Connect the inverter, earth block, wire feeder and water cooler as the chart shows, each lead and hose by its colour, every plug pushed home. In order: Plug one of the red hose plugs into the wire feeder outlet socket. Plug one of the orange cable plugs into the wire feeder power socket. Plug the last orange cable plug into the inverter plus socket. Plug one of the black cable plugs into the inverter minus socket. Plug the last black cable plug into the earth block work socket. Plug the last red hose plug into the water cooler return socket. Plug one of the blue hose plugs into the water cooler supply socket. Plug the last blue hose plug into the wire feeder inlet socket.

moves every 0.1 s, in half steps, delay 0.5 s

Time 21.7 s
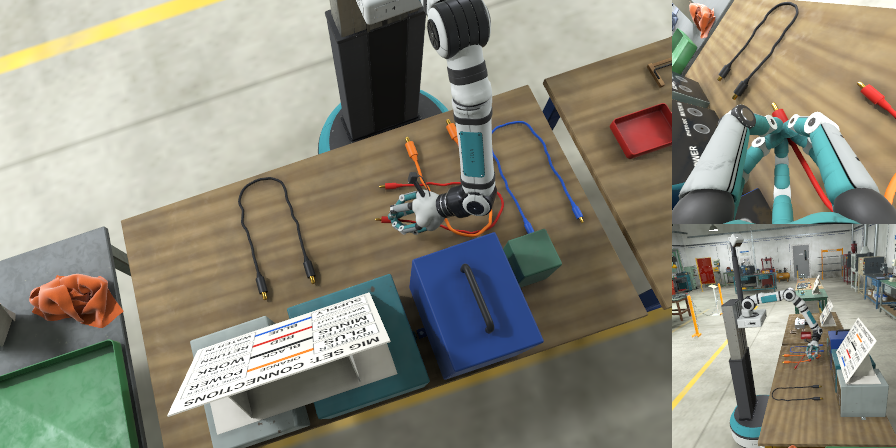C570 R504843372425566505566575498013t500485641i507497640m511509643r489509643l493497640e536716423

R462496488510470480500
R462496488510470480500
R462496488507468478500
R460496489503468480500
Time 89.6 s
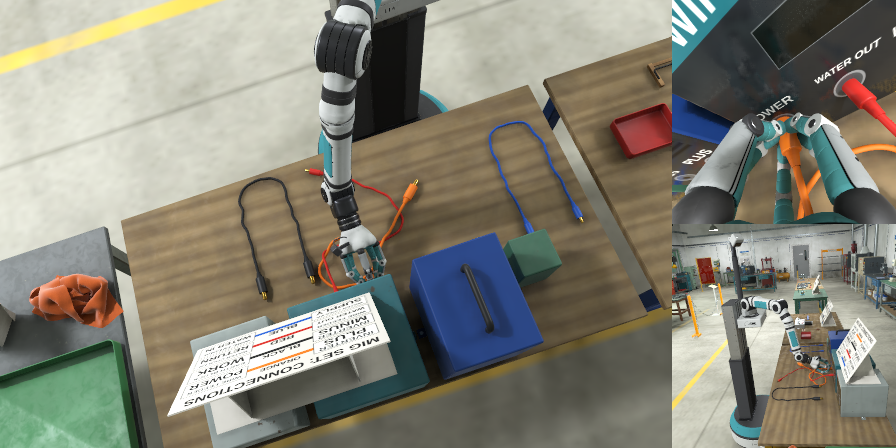C570 R487849333528542414486591540025t500491644i512497646m515519646r483522647l487496645e482728423

Rt500484502i513495501m505509500r494510499l487496502
Rt500487502m503506500r495507500l491496501
Rt500493501i506498501m501502501r498502501l496498501
Rr501498501
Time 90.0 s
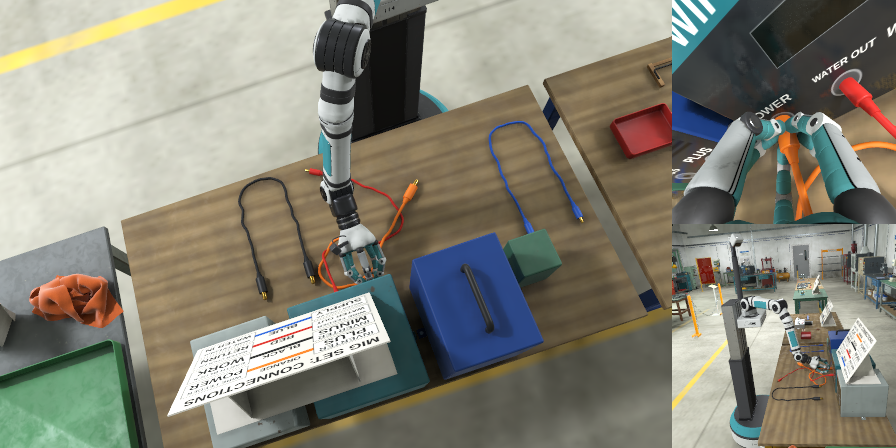C570 R486849334528543414486590540028t500490644i513497645m516520646r482524647l485496644e482728424

R500498506t500498501m499498501
R497496516i501499500r502497500
R493494528m498498500r502497500
R491490539m498498500r502497500
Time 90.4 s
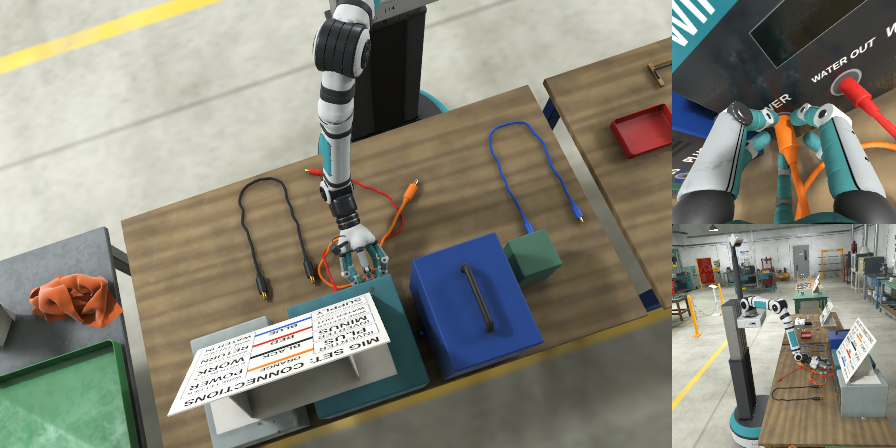C570 R486849334528543414486590540052t500474646i525492646m520528646r477533646l473492646e482728424

R487480547m498497499r502497500
R484468555m498497500
R482458557r502498500
R482450557r502498500
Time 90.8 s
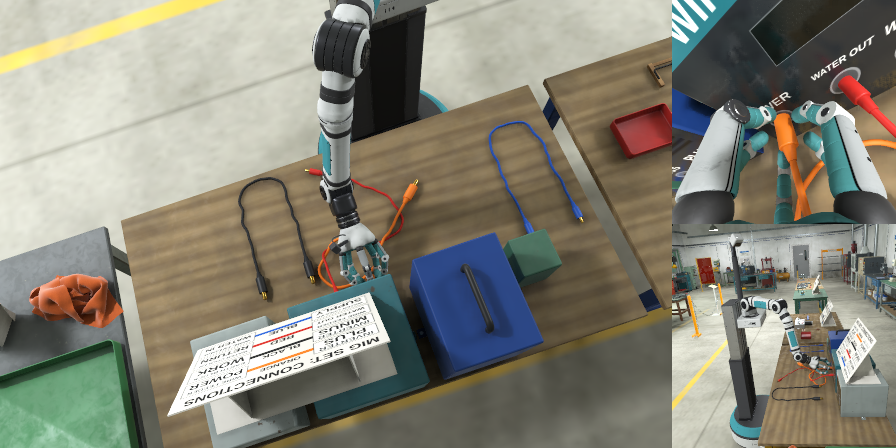C570 R486849336528543414486590541051t500471647i527491646m520527647r478530646l473491646e480726424

R485448552r502497500
R487452545
R492464531r501498500
R497482514
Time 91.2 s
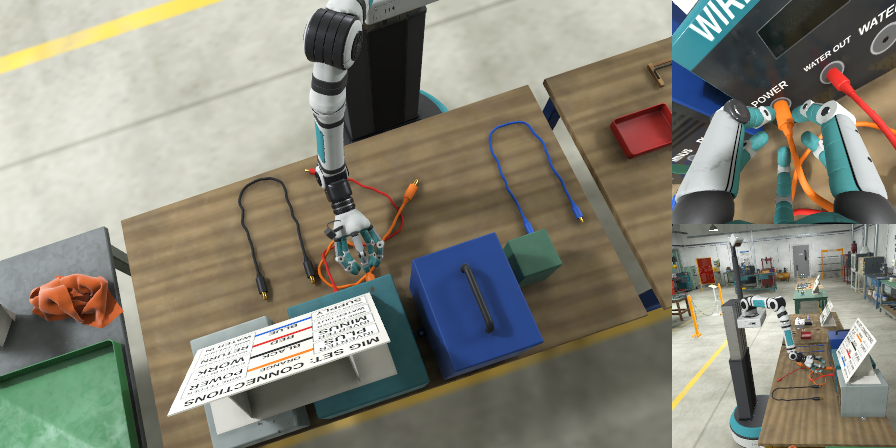C570 R483844346528543414486590541046t500471647i528491646m518524647r480527646l473491646e476718427

R499496504
hold
hold
R509498512500486506500t500497499i503499500m502503499r498502500l497499500
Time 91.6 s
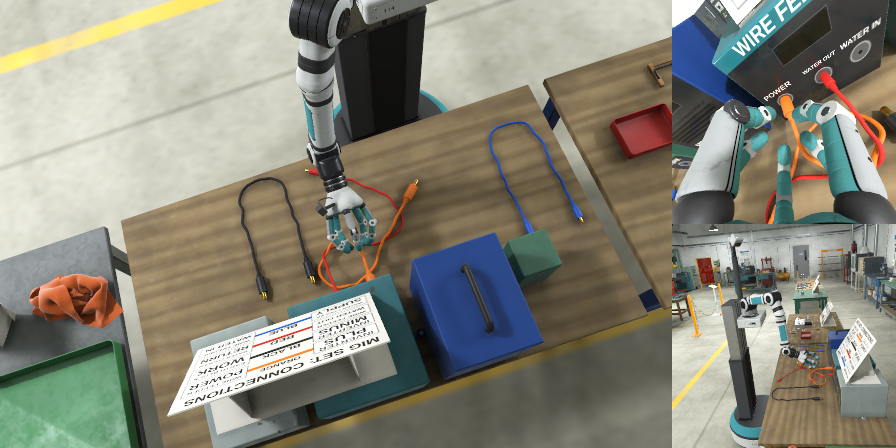C570 R479834357528543414486590541043t500471647i528491646m517523647r482524646l473491646e472707431

R516500520501472515500t500494499i506498500m504505499r497505500l494498500
R520500525502464518500t500495500m503505500
R522500526501458521500r498503500
R527502528503452525500
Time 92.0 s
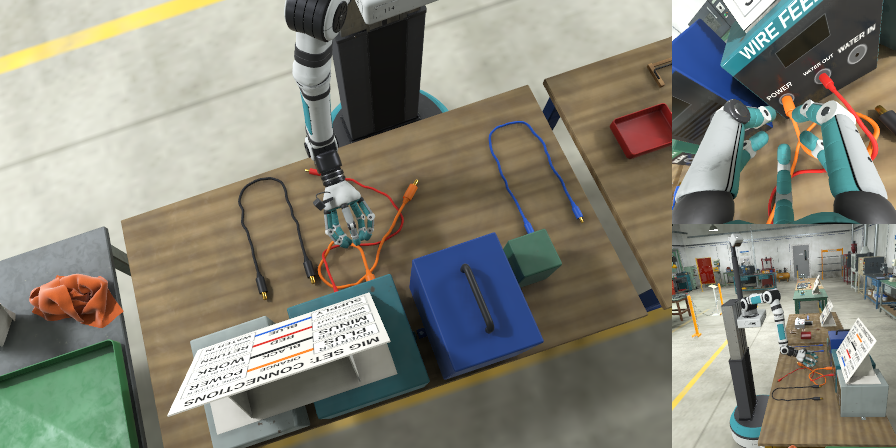C570 R479833357528543414486590541042t500471647i528491646m517523647r483524646l473491646e472707431

R529502532503450526500
R531500533504446528500
R532500535505444530500
R534502535505444530500
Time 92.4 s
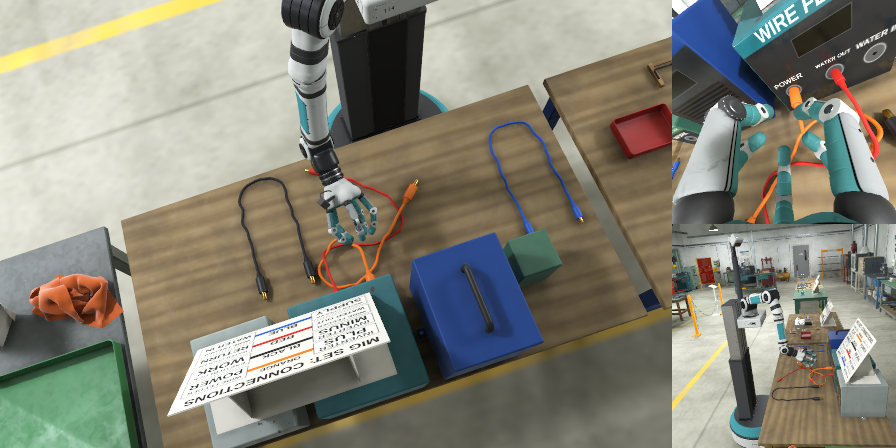C570 R482834362540547422468588537052t500466646i533489646m520527646r480528646l468490646e469705433

R536502534505442530500
R536502534505442530500
R536500534505444530500
R536502536505444530500
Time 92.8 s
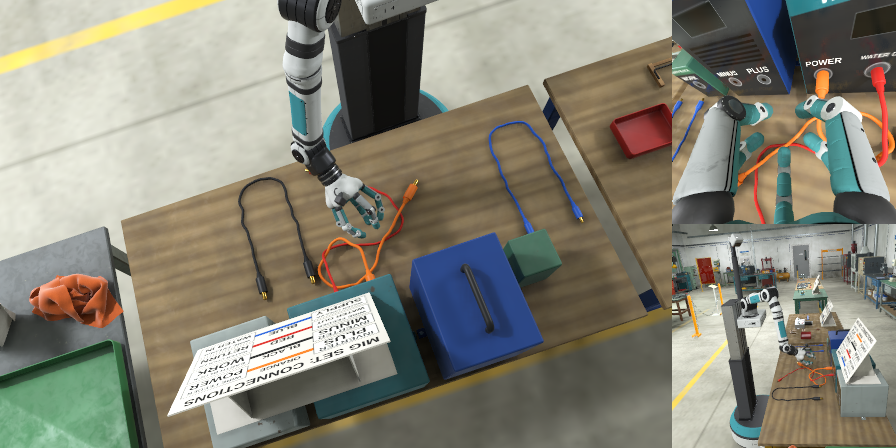C570 R489835369556559442440577520054t500465647i534489646m520528647r480528646l467489646e471701434

R536502536505444530500
R538502535505444530500
R538504533505444530500
R538508533504444528500
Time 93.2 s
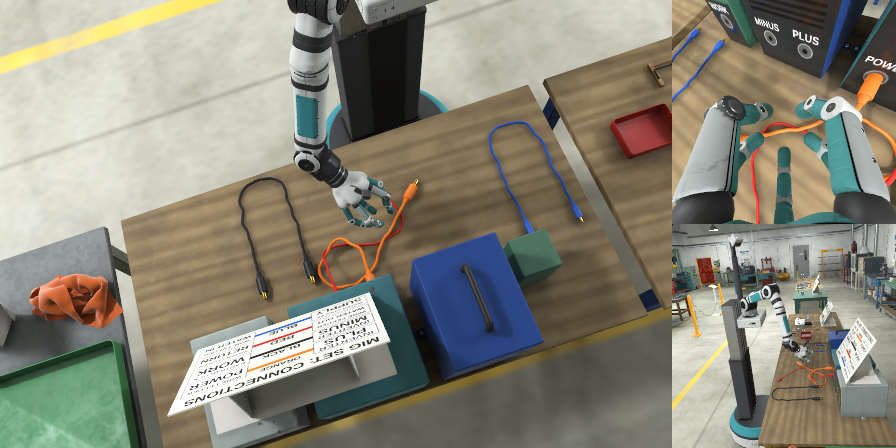C570 R496836377560574469421561491054t500465647i534489646m520528647r480528646l467489646e477696433

R535510532504446528500
R530514530503450526500
R527516527504454524500
R523518522504460522500
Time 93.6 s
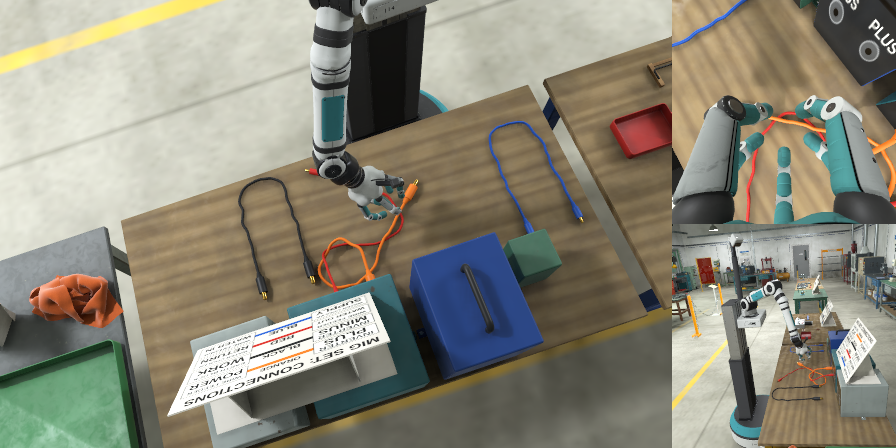C570 R504838385549587494420543458054t500465647i534489646m520528647r480528646l467489646e488691431

R519520519503466520500
R518526519501476515500
R518530519501484508500
R511520513501492504500
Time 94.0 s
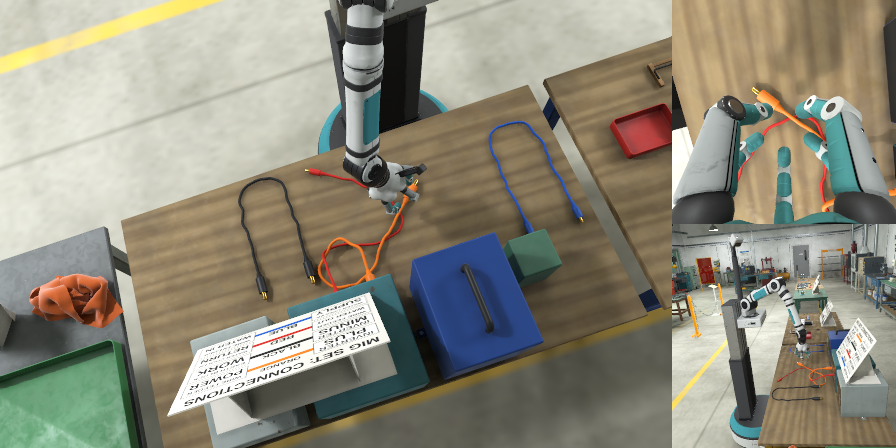C570 R510841392529595512435529430054t500465647i534489646m520528647r480528646l467489646e500690429

hold
hold
hold
R504514511507500495500
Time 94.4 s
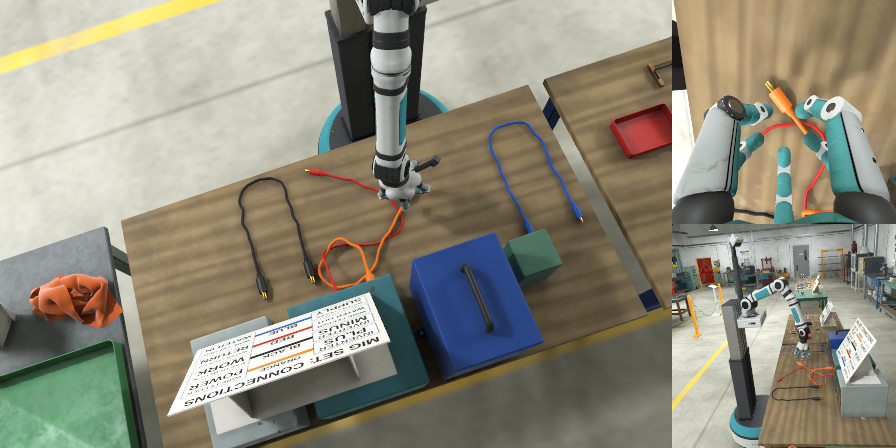C570 R514846396514597518449523417054t500465647i534489646m520528647r480528646l467489646e508693427

R511530519514500493500
R513542523517500489500
R512544521517500489500
R508544516514500491500
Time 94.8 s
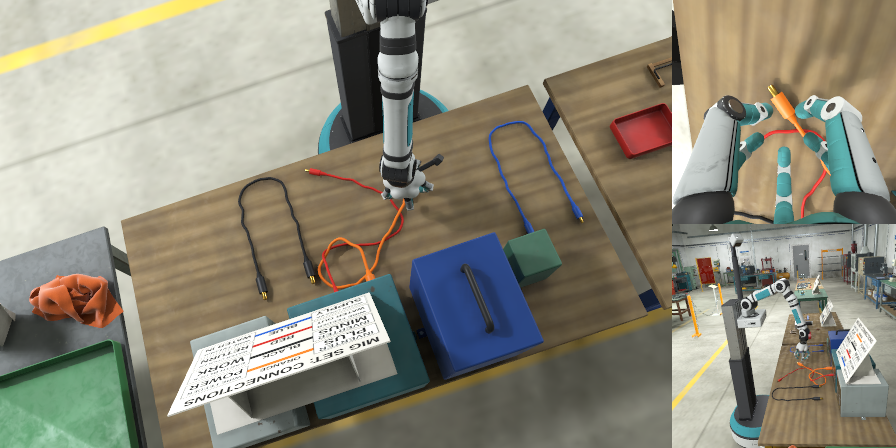C570 R515848397512597519451523416054t500465647i534489646m520528647r480528646l467489646e509694426

R506538511509500495500
R502530506
R499524503
R499516503
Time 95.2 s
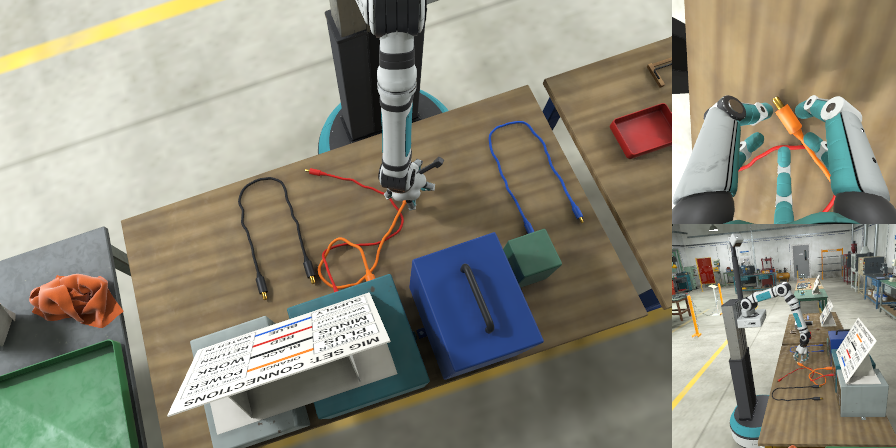C570 R518856401518593531453536420054t500465647i534489646m520528647r480528646l467489646e508704422

R498510501
R492504490
R486502479
R482500474m501501500
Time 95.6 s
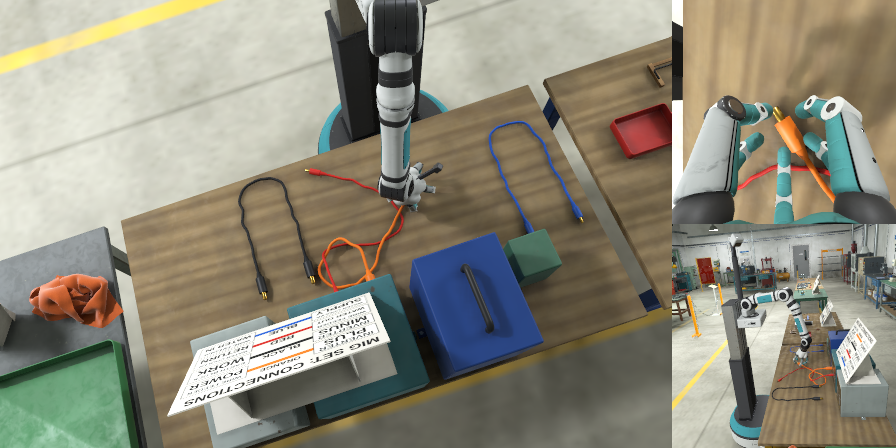C570 R518864403520591535454540421054t500465647i534489646m520528647r480528646l467489646e507712420

R483500476
Rr499502501
R501498504m501502501
R507498512
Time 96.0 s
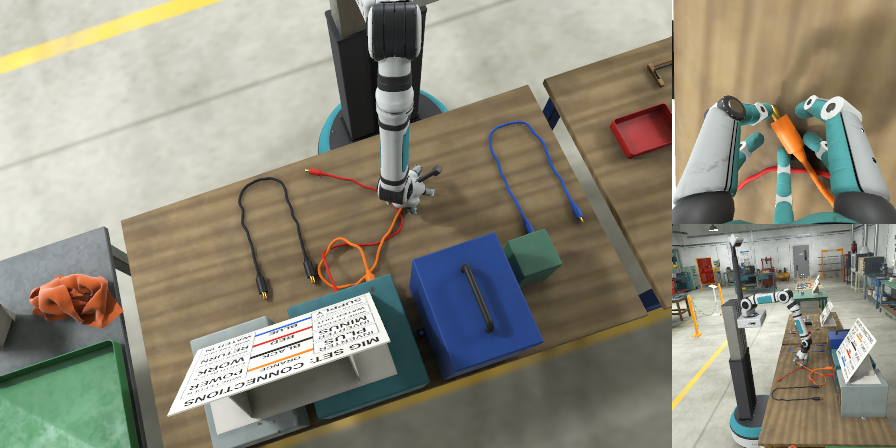C570 R517865400520592535454540421052t500465647i534489646m520527646r480527646l467489646e507714420

R507500514m501502501r499502501
Rr499502501
R502500506m501502501
hold
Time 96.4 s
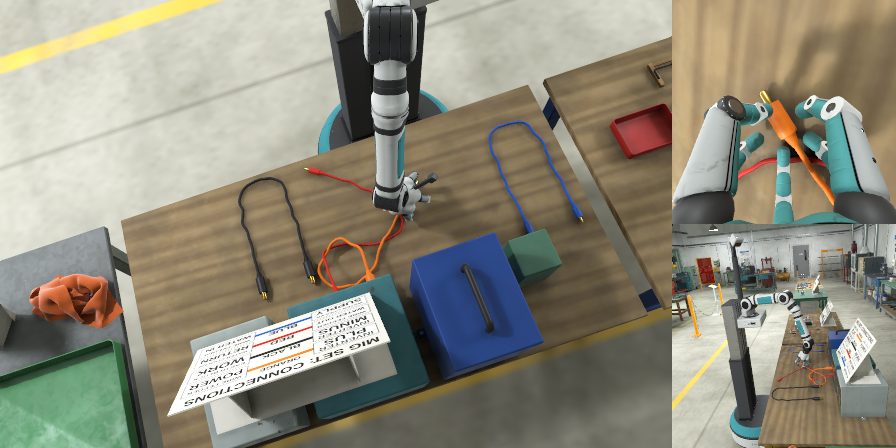C570 R515865397520592535453540421053t500465647i534489646m520527646r480527646l467489646e505716420

hold
R505502507493500505500
R505504509483500511500
R506506511479500512500
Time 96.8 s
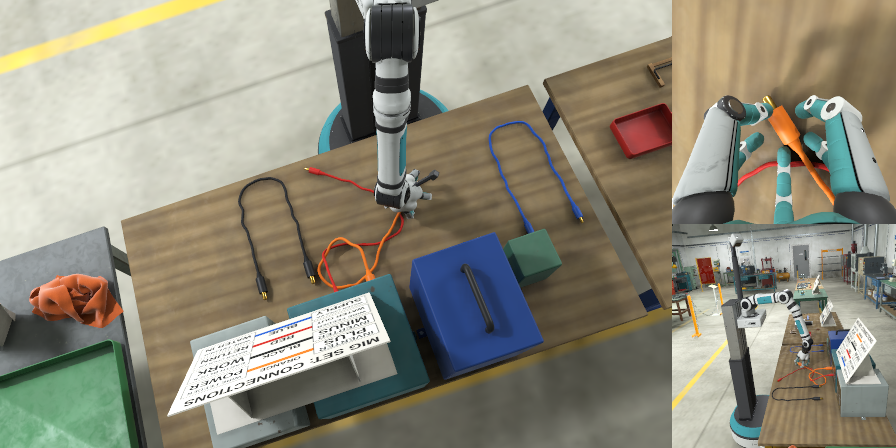C570 R516865399520592534453540421054t500465647i534489646m520528647r480528647l467489646e506715420

R506506511481500511500
R505504509488500507500
R502504506
hold
hold
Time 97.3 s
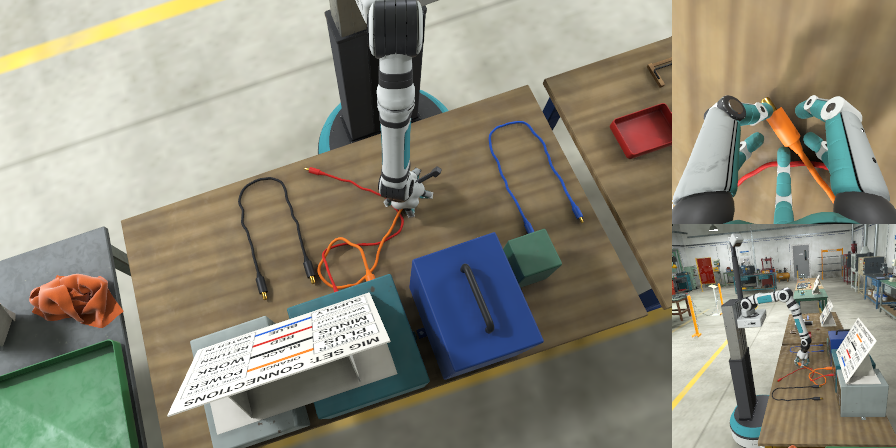C570 R517866399515596524451528417054t500465647i534489646m520528647r479528647l467489646e509710421

Rt500504500i497501500m498497500r502497500l503501500
Rt500505500i496502500m497495500r503495500l504501500
Rr504495500
Rt500500499i496501500m497496499r503496499l504501500
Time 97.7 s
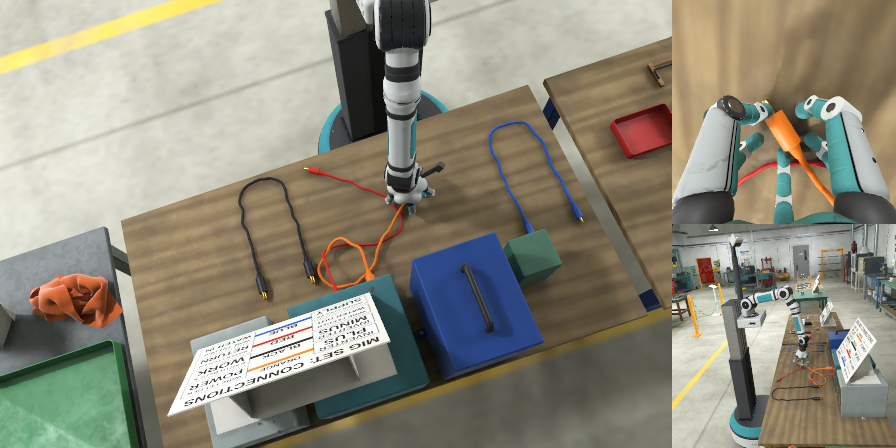C570 R517866400512597519451522416055t500465647i534489646m521529647r479529647l467489646e510708421

Rt500502499i499500500m499498499r501498499l501500500
Rt500504499i496501499m497496498r503496498l503501499
Rt500505499
Rr502498499
Rr502498499l502501499
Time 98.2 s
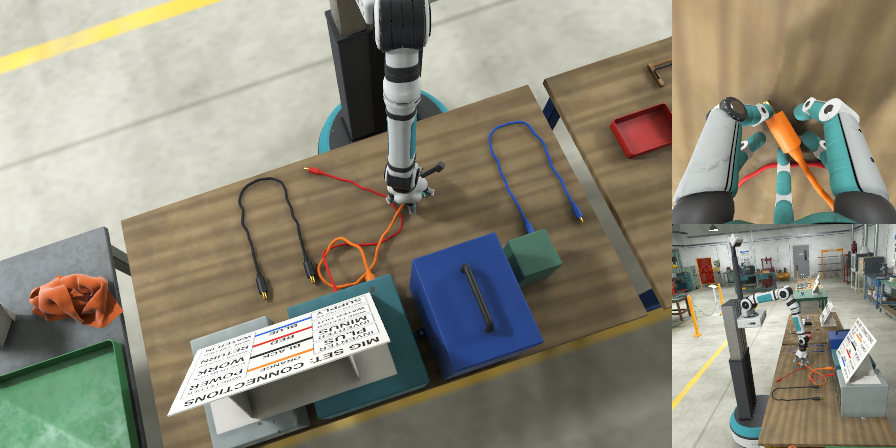C570 R517866400512597520451523416047t500468647i530491646m518525647r482525647l470490646e510709421

Rm499498499
R498500501506500498500i499500499
R497498499516500490500m498498499
R496496495524500485500
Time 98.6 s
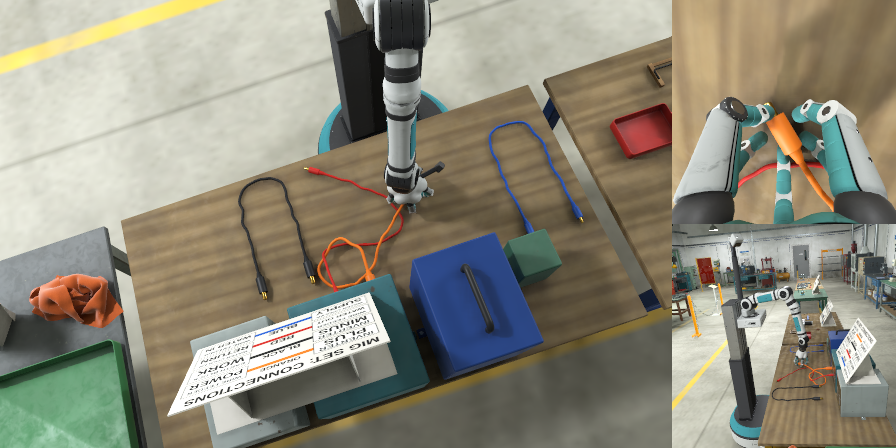C570 R517866400512597520451523416041t500469646i527491646m516522645r484522646l473491646e510709421

R494494496528500483500
R494494496528500483500
R496496495526500482500
R496496495526500482500m498499500
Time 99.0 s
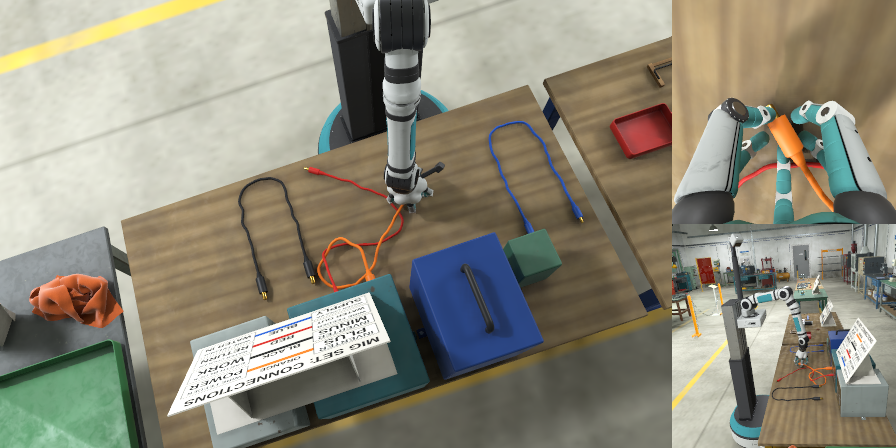C570 R517866400513596523451527417039t500471646i526492645m516521645r484521645l474492645e509711420

R496496495528500483500
R496496495528500483500
R496498495528500483500t500502500m499499499
R496498499521500486500l501500500
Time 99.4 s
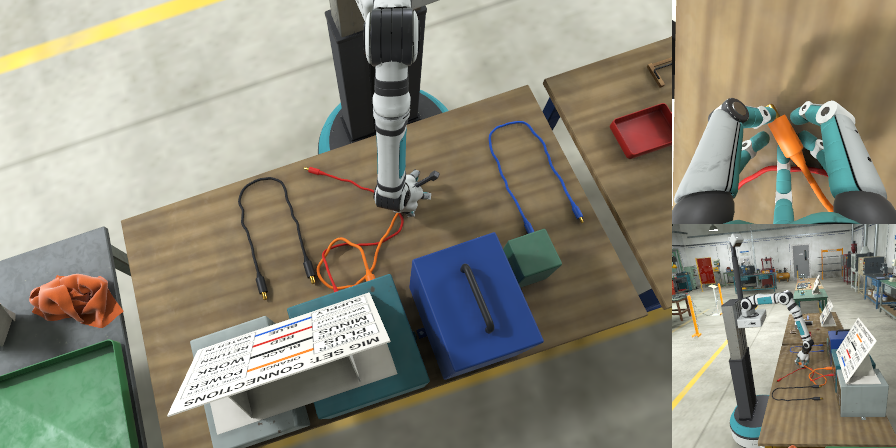C570 R517865399525587542456549425039t500471646i525492645m516521645r484521645l474492645e504721419

R499500503511500494500
Rt500501500i499500500m499499500r502500500
Rl501500500
Ri499501500r502500500
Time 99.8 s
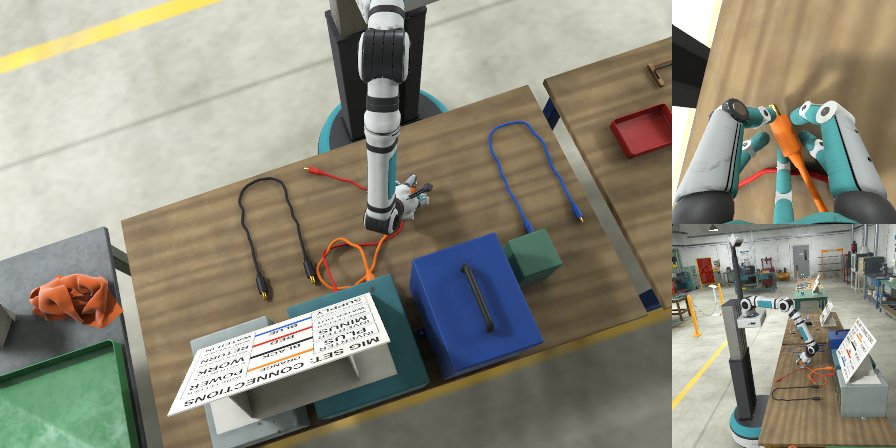C570 R516864398535573559463568437038t500472645i525492645m515521646r484521645l474492645e501737419

Rt500504499i495502499m495495498r504496498l505502499
R501500504t500509496i488504495m491489494r509490494l512504495
Rt500512494i483505492m488485490r512486491l517505492
Rt500511495i486505493m488486491r512487492
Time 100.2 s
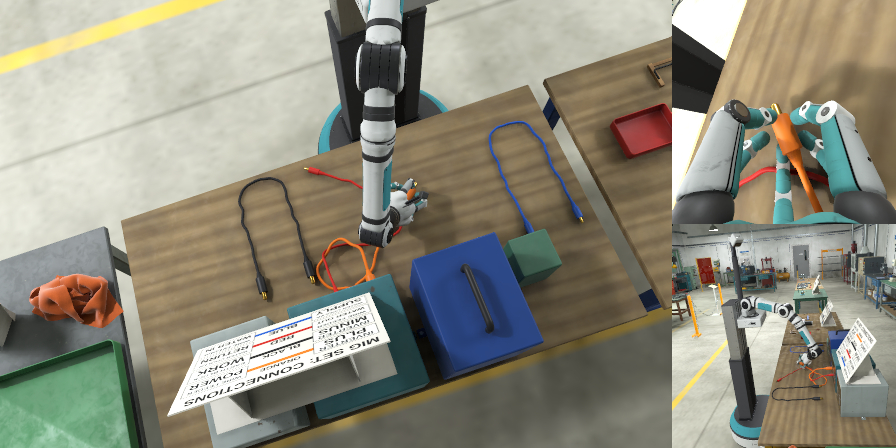C570 R516864398537567564466574442035t500473645i525492645m515520645r485519645l475492645e500741420

hold
Rm489489492
R499494503
R499490503
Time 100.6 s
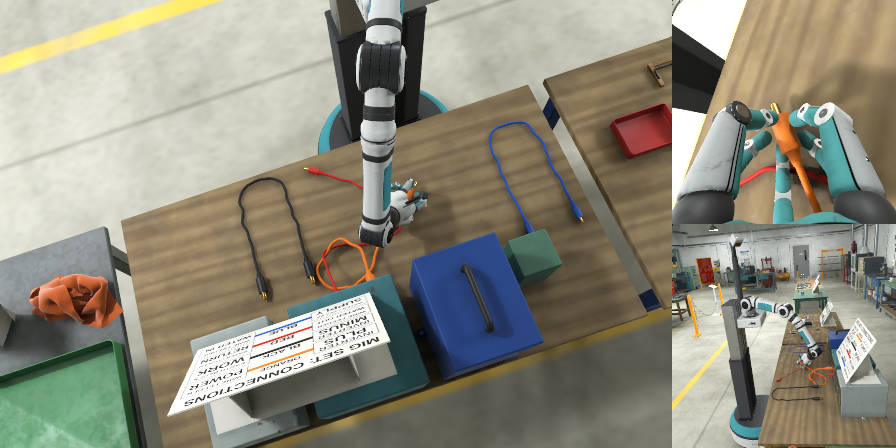C570 R516864398537567564466574442027t500478644i518494643m514516644r486515644l482494643e500741420

R501482502l510504495
R501472502
R500458500
R499446503
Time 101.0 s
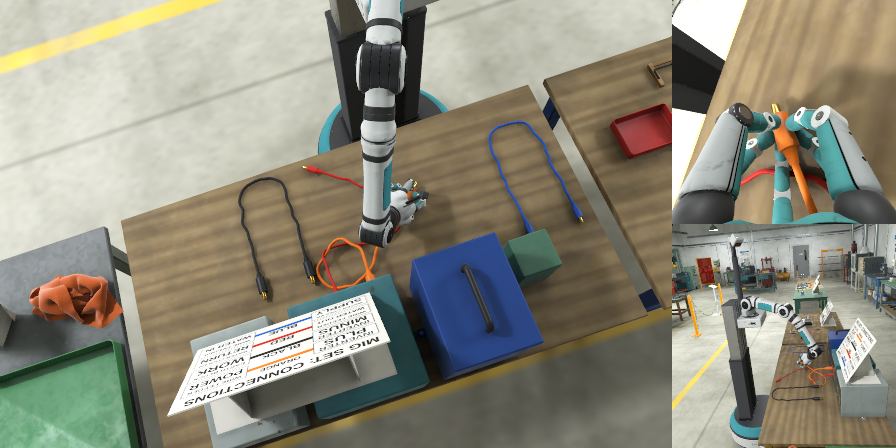C570 R516864398537567564466574442024t500480643i517494642m514515644r486514644l483494642e500741420

R499440503
R501438502
R501442502
R501452502
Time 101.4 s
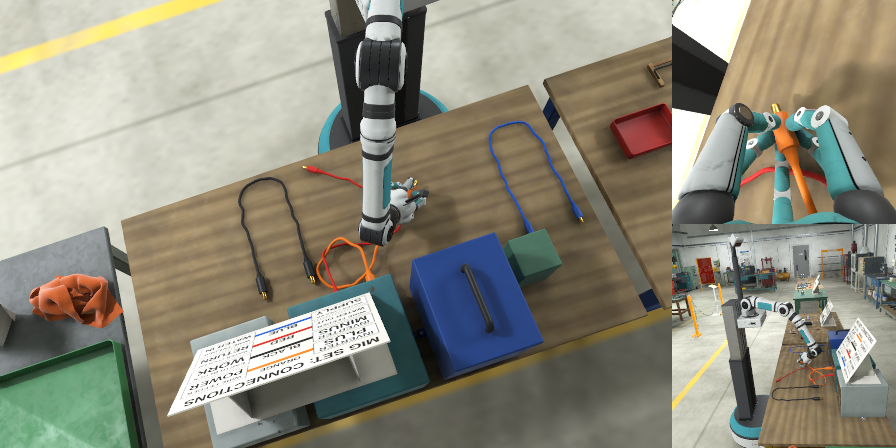C570 R516860398537567564466574442024t500481643i517494642m514515644r486514644l484494642e500734419

R499466503r512489491
Rl510503494
hold
R501498502
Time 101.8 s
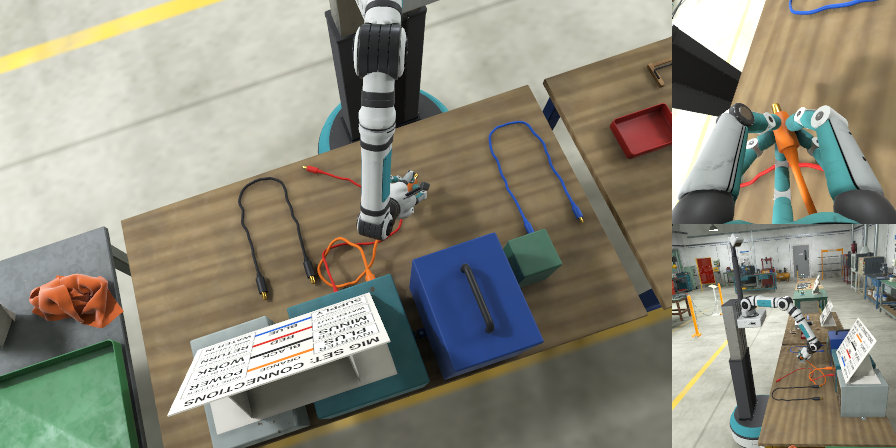C570 R516847398537567564466574442024t500481643i517494642m514515644r486514644l484494642e500722419

hold
R499498498500506500500
R498500488503522501500
R497500480505536502500
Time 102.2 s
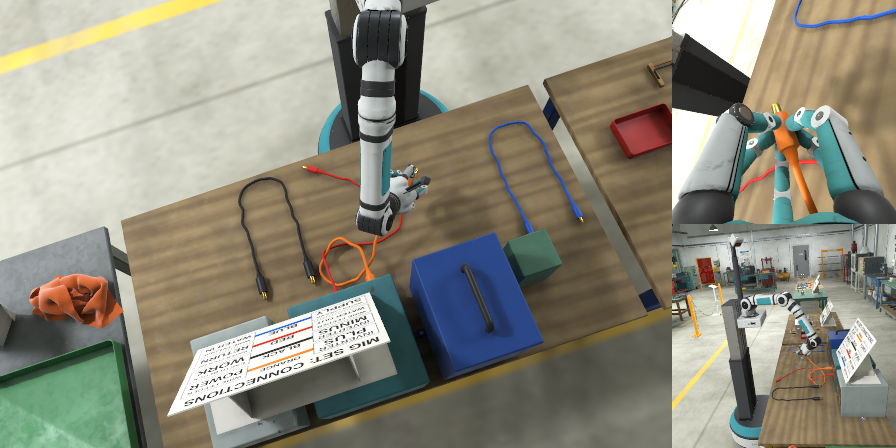C570 R516842398537567564466574442024t500481643i517494642m514515644r486514644l484494642e500718420

R496500476505542502500
R496500476504546501500
R496498476506548500500
R495498474506548500500
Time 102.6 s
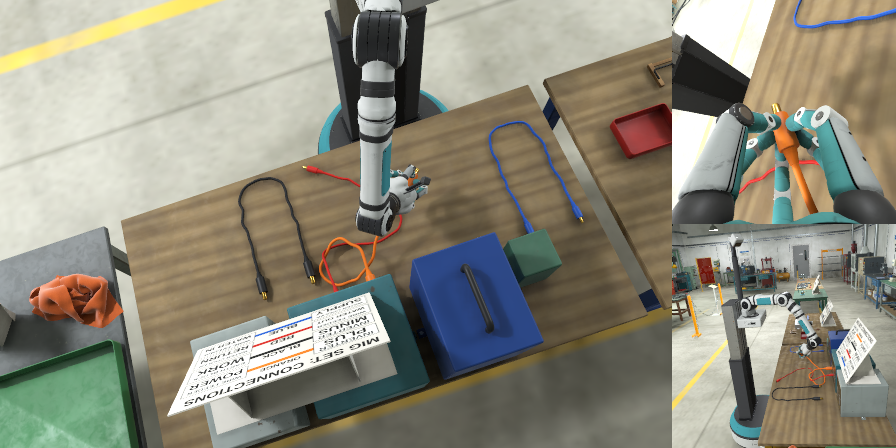C570 R516842397540567563464574444024t500481643i517494642m514515644r486514644l484494642e499719420

R497500474506548500500
R497500474506548500500
R497500475506550500500
R497500475506550500500r511490492
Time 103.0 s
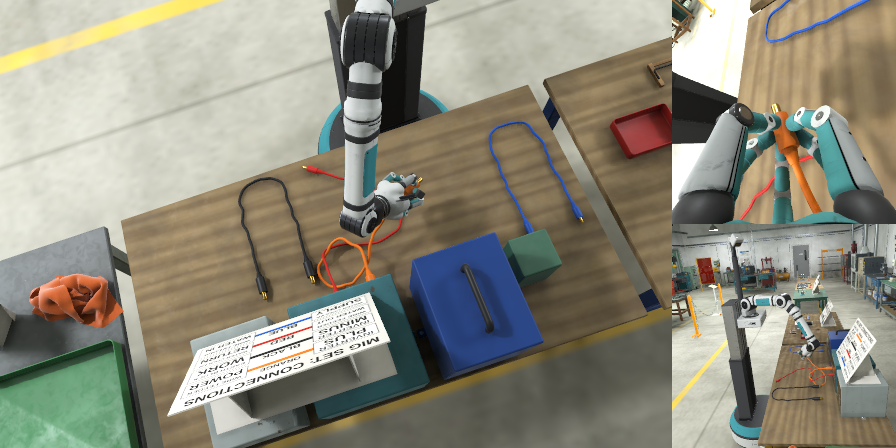C570 R516842392557565550447576462024t500481643i517494643m514515644r486514644l484494642e492720421

R497500475506548498500m488490492
R497500475505548496500
R499500475505548496500
R500502477505550496500
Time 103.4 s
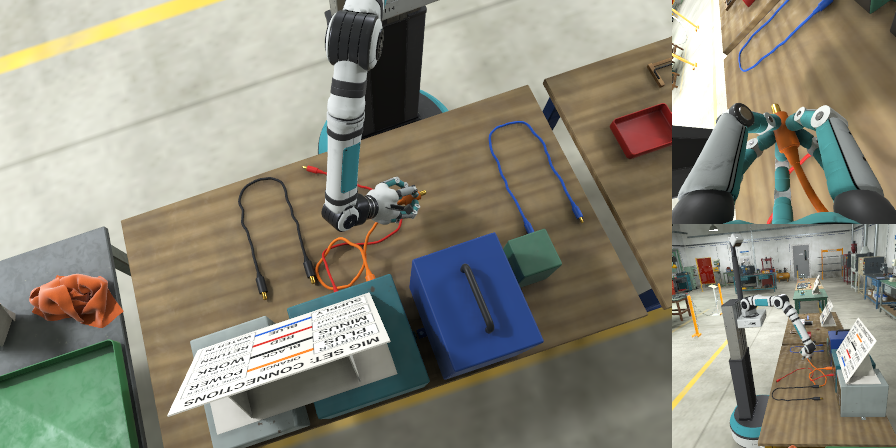C570 R516842385572562530438578488023t500481643i517494643m514514644r486514644l484494642e486719423

R500502477505550496500
R502504476505548496500
R504504475502548495500
R504504477502548495500
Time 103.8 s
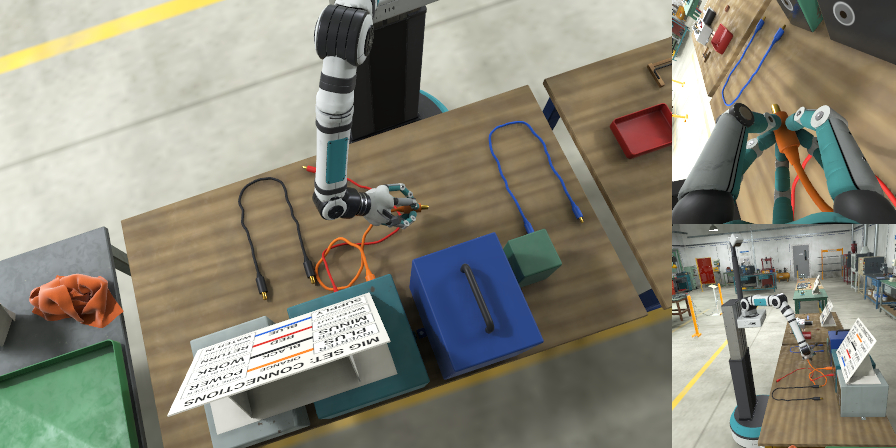C570 R515843378580560505440579514023t500481643i517494643m514514644r486514644l484494642e482717424

R504506477502548495500m487490492
R506508476502550493500t500506497i489505493
R507510478502550493500
R508510480502548493500m487490491
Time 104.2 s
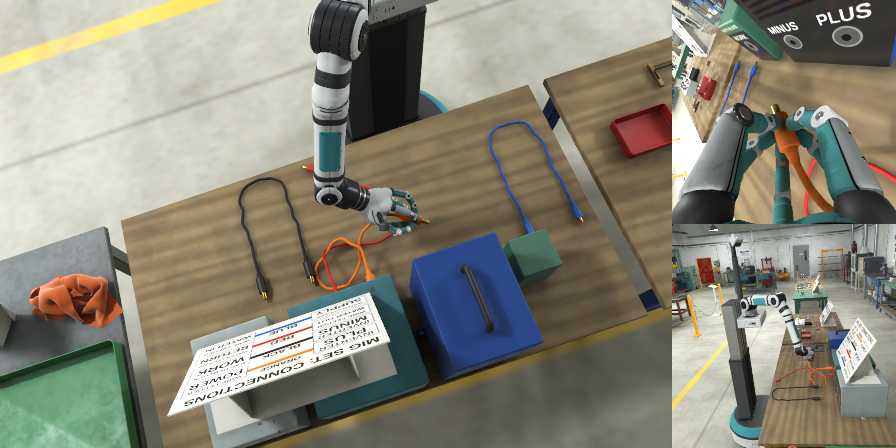C570 R516844371579558478452579538023t500481643i517494643m514514644r487514644l484494642e481715425

R510512480500548494500r510490493
R510512481500546494500
R511510483501542496500t500508496i488504493m488488491r512489492l511504494
R510512481499534496500
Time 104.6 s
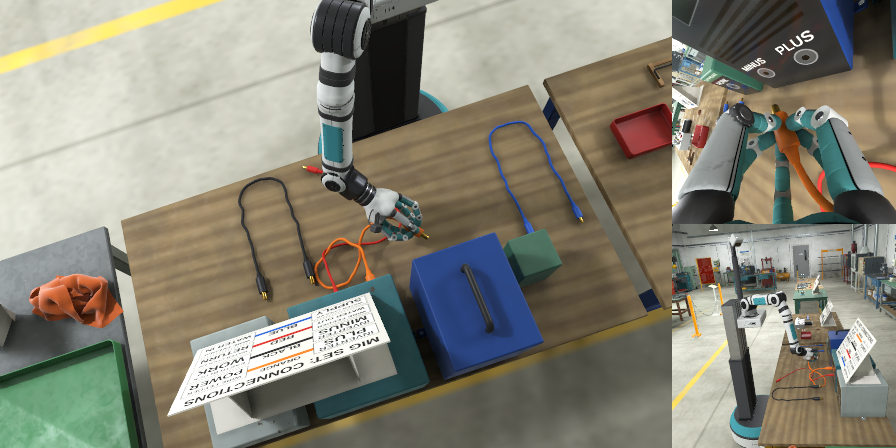C570 R516846365569555452473580554023t500481643i517494643m514514644r487514643l484494642e484714424

R510514475497522499500
R509512478497510499500m487488491
R506504487
R502500499500502500500
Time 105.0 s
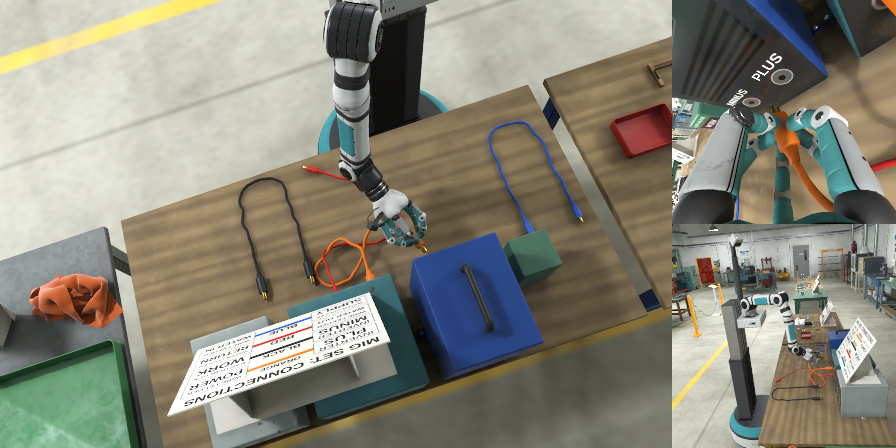C570 R517849359551552432497580560023t500481643i517494643m514514644r487514643l484494642e491716422

Rr511488492
hold
hold
R502498495498506501500
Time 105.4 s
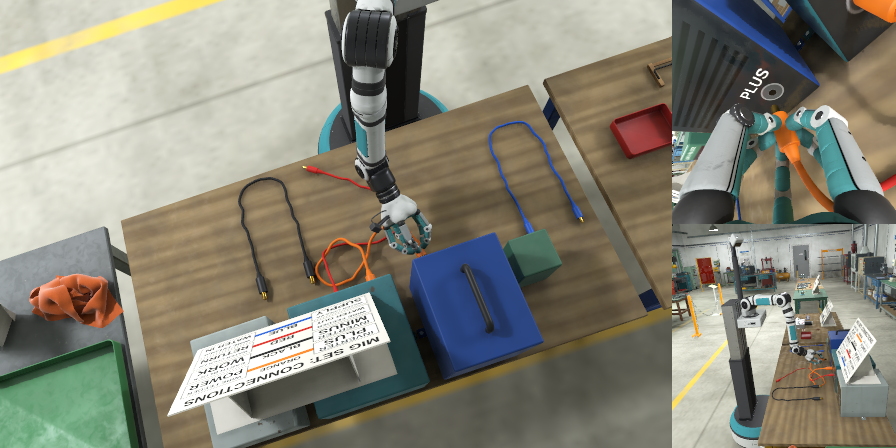C570 R519852354543551425507581559023t500481643i517494643m515514644r487514644l484495642e496720420

R505500490498512501500
R507500491497514499500
R505498492496514499500
R503498490
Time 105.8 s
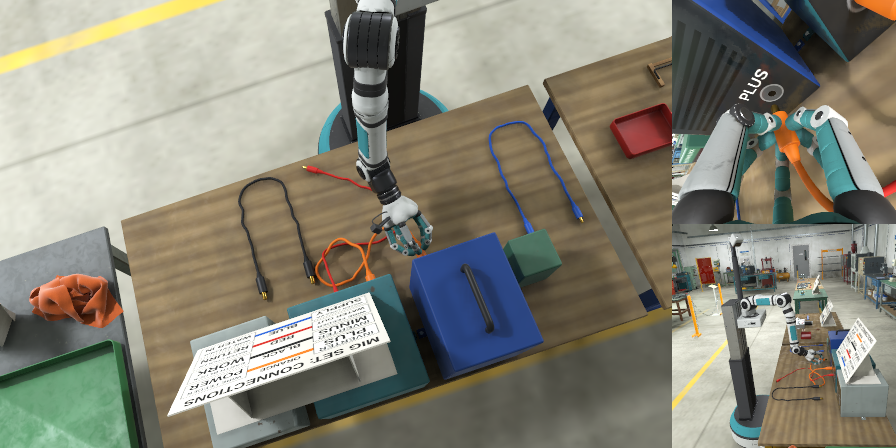C570 R519852354542551425507581559023t500481643i517494643m515514644r487514644l484495642e496719420

R505498490
R503498490
R502498493
R502498493
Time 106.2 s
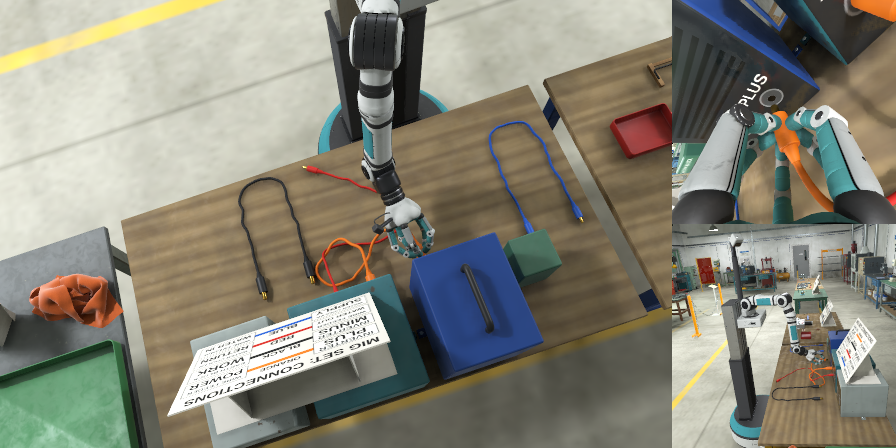C570 R520852352536550421512581557023t500481643i517494643m515514644r487514644l484495642e500721420

R502498493
R502498493
R502496493
R503496490
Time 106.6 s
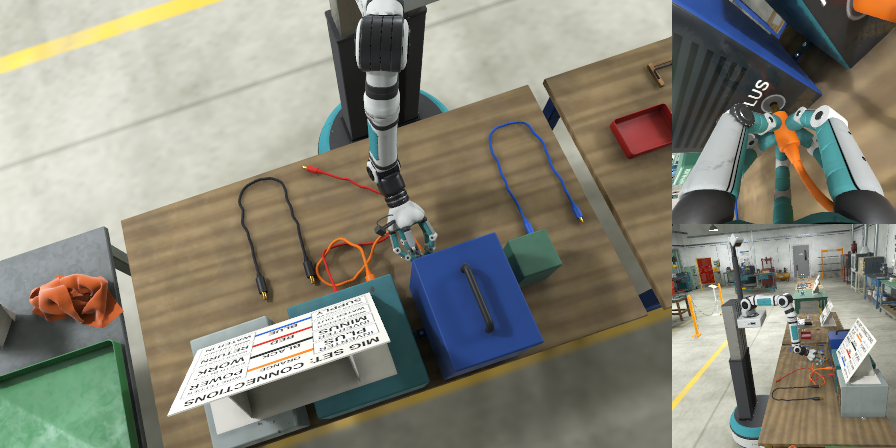C570 R521852350534549420513582556023t500481643i517494643m515514644r487514644l484495642e502721419

R504498488
R505498485
R505498485
R505498485
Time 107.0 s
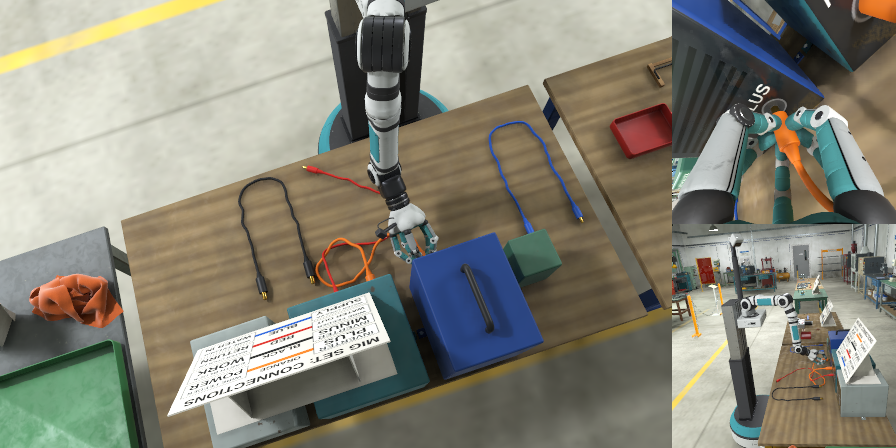C570 R521852348534549420513582556022t500481643i517494643m515514644r487514644l484495642e502722419

R505496483
R506496481
R507498478
R505498483
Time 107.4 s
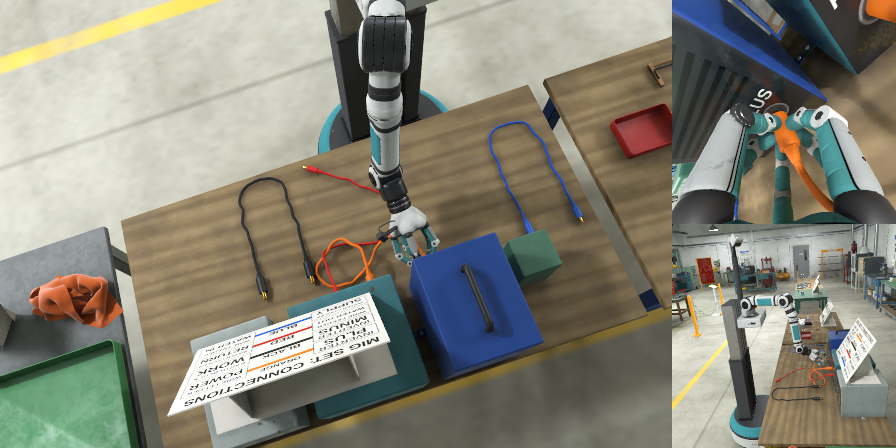C570 R522852345534549420513582556022t500482643i517494643m515514644r487514644l484495642e503722419

hold
R501498496
R499498503
R498500507
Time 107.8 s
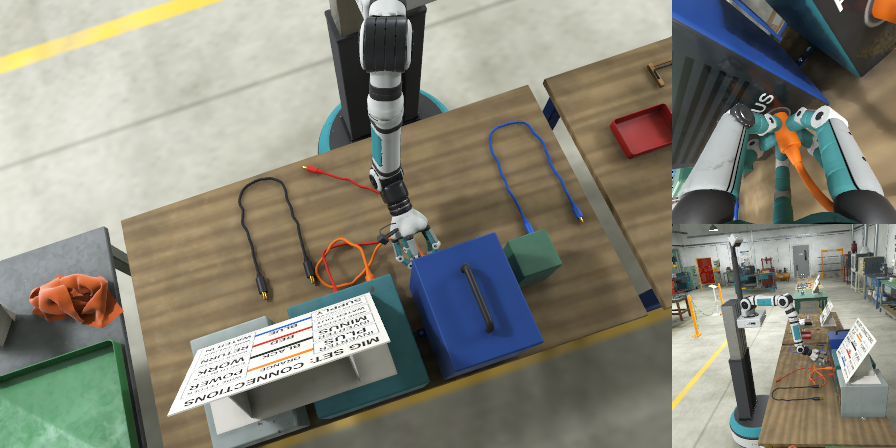C570 R523852344534549420513582556022t500483642i517495642m515514645r487514644l484496642e504723419

R499498509
R499498509
hold
hold
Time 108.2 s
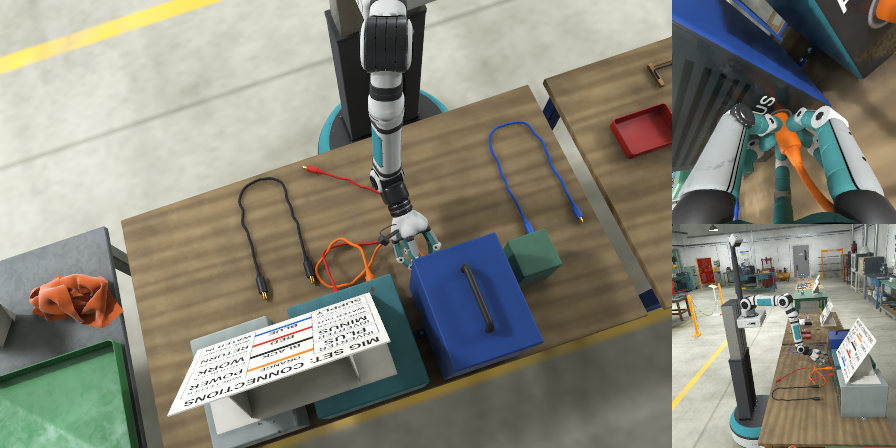C570 R522852344534549420513582556022t500483642i516495642m515514645r487514644l484496642e503722419

R499500509t500506498i490504495m488489492r511491492l509503496
R498498511t500499501i498501499m494497497r505498497l501500500
R494498519t500492503i507498503m500506501r499507501l492497503
R493498528t500489503i511497503m503509501r497510502l489496504
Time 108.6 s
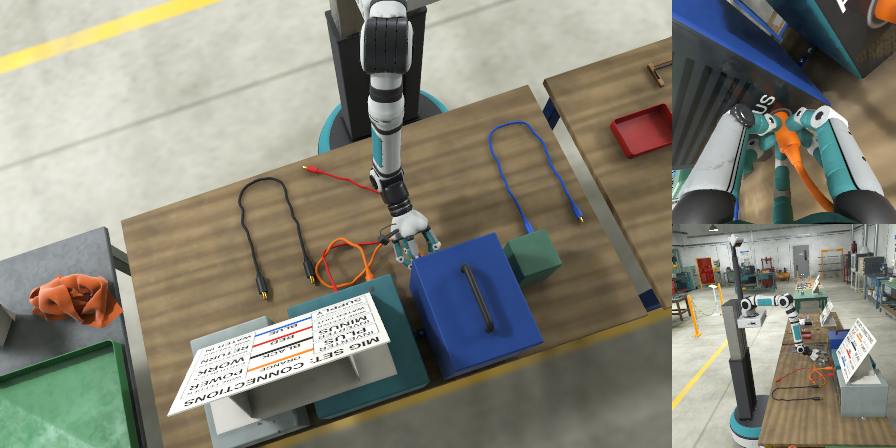C570 R522852344534549420513582555022t500482642i517494642m515514645r487513644l484495642e503722419

R490494542t500489503i512497504m503510502r496511503l488496504
R485488548t500495501i507498502m502509501r497507501l493498502
R481476554m500508501r498502501
R480464556
R478454557i499500500r500499500
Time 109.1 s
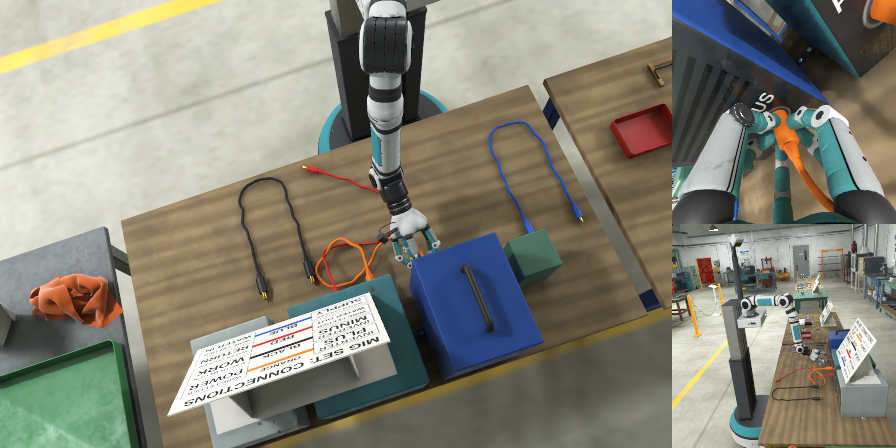C570 R522852346534549420513582556032t500476645i521493645m516517646r486518645l479493644e502721419

R477448553
R481450547m499499500
R484458538m500497500l501500500
R491474522m500496500
